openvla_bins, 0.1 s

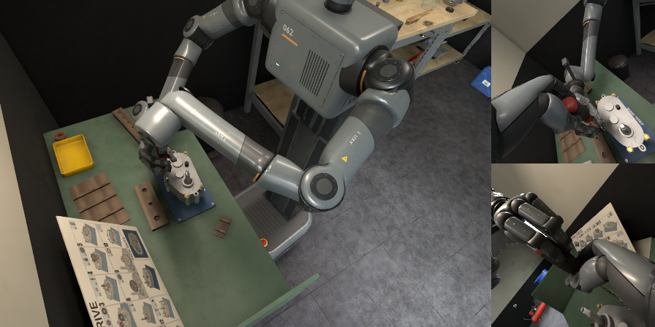R -224 -7 860, 83 50 -23, -54 66 -52, 5, tips 17 36 124, 24 57 125, 6 57 125, -14 57 121. L -241 -50 820, -10 56 82, 52 73 -44, 18, tips 17 -31 123, 25 -66 124, 6 -64 124, -13 -40 65. Base. Camera 1807, 10 -57 -82

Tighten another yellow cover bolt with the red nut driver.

128 128 128 128 128 128 9 128 128 128 128 128 128 128 128 128 128 128 128 128 128 128 128 130 130 2 128 128 128 128 128 128 128 128 128 128 128 127 128 128 128
